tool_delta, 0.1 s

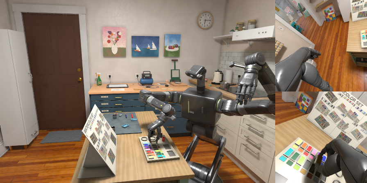R 106 561 968, -4 99 -15, -96 -8 -26, 14, tips 15 27 124, 16 67 125, 6 45 63, -10 43 56, -22 42 51. L 535 235 816, 0 100 0, 67 0 74, 96, tips 15 12 123, 21 -106 124, 4 -106 125, -13 -107 122, -28 -104 102. Base. Camera 632, 0 23 97, 100 0 0

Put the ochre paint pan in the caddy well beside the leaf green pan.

R520486524499500509486t501514496i502486496m500500500r500499500l500500500 L500500500500500500500 B500500500
